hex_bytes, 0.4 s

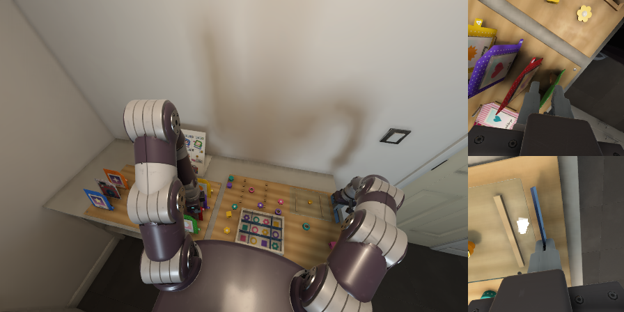R 554 827 370, 0 100 0, 98 0 -21, 2. L -167 692 307, 0 100 1, 15 1 -99, 20. Base. Camera 1712, 0 74 67, 100 0 0

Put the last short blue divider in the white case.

6C858A610800800800FFF800800800800800800C99800800800
